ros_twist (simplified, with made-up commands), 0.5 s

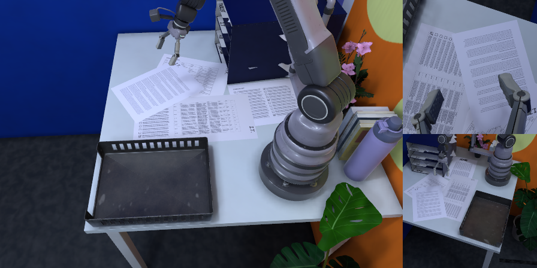R 377 -302 235, 45 9 -89, 51 -84 18, 65. Camera 305 467 857, -3 -59 -81, -100 5 0

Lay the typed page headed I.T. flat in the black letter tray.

twist: {linear: {x: 0.175, y: -0.017, z: -0.157}, angular: {x: 0.35, y: -0.21, z: 0.04}}
gripper: {position: 0.041}
